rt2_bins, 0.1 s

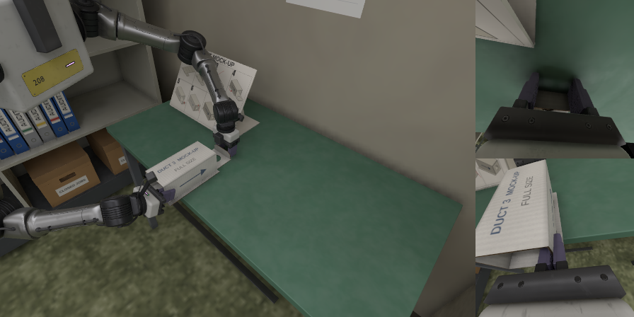R 487 -115 39, 41 83 -38, 90 -44 0, 2. L 576 177 14, 0 0 -100, 90 -44 0, 52. Base. Camera 862 -593 704, -22 71 -67, 95 30 1

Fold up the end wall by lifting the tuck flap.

0 128 128 128 128 128 128 255 128 128 128 128 128 128 114 128 128 128
